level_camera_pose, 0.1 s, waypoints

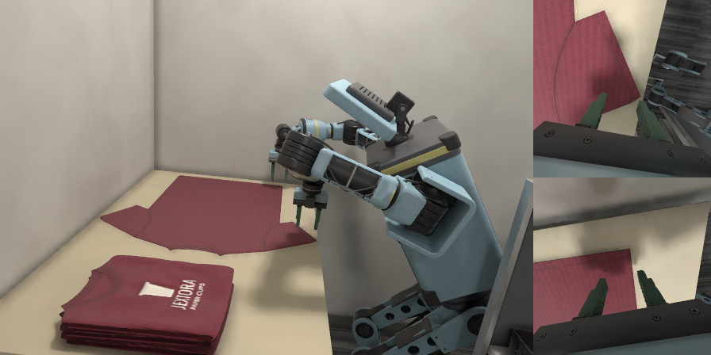R 106 558 1725, 0 100 0, 100 0 1, 50. L 186 559 1232, -1 100 0, 99 1 -16, 50. Base. Camera 617, 3 31 95, 100 -9 0
R526639681500600500600500501050 L546640558499600500599501484050 B500500500

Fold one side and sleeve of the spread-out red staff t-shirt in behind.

R527640684499600500600501497049 L547641559499600500599501489050
